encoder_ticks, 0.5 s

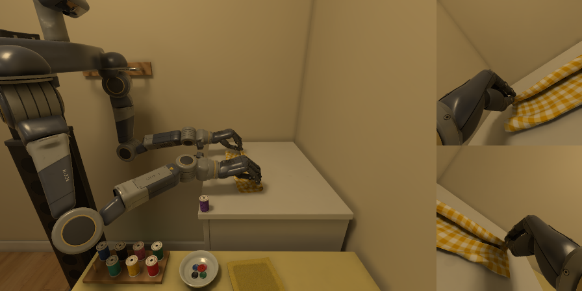R joints 38 32 -82 88 -42 -38 75, 622 -58 139, 70 10 -71, 70 9 71, 0, tips 17 50 120, 18 57 126, 4 51 125, -13 49 122, -28 52 109. L joints 15 2 -22 99 -37 -24 37, 589 198 140, 70 10 -70, -70 -9 -71, 0, tips 14 -43 124, 23 -51 126, 2 -46 126, -13 -47 122, -28 -49 109. Torso joints 559. Camera 518 -667 516, -3 92 -39, 100 2 -2
2478,2409,1118,3053,1570,1619,2904,0,17,50,120,18,57,126,4,51,125,-13,49,122,-28,52,109,2221,2075,1801,3173,1628,1779,2473,0,14,-43,124,23,-51,126,2,-46,126,-13,-47,122,-28,-49,109,559

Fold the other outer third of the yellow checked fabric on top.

2519,2397,1086,3100,1613,1596,2851,29,15,25,125,21,68,125,4,69,125,-12,69,121,-28,71,109,2222,2058,1803,3181,1617,1788,2479,0,19,-71,109,19,-32,117,5,-39,121,-13,-48,122,-28,-49,109,559
